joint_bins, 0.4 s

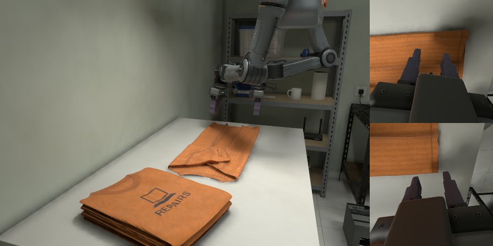R joints -30 18 -38 118 50 -79 -25, 187 -160 105, 4 -2 -100, 28 -96 3, 43. L joints 10 0 -54 83 6 -84 41, 385 -54 112, 19 2 -98, -10 -99 -4, 40. Torso joints 640. Base. Camera -188 1382 459, 45 -86 -26, -89 -46 1

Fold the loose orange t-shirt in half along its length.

132 128 122 127 138 123 137 116 141 114 121 104 121 132 167 116 128 128 128 128
